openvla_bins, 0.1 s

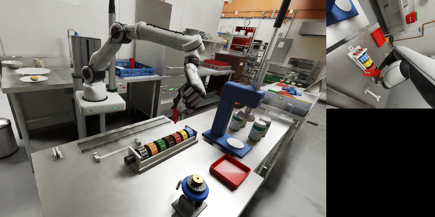R 68 4 685, -61 77 16, 60 59 -53, 13, tips 22 43 176, 21 91 178, 10 64 89, -14 61 80, -31 59 72. Camera 448, 13 -90 -41

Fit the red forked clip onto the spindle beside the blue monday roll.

142 129 133 114 122 130 0 128 128 128 128 128 128 128 128 128 128 128 128 128 128 128
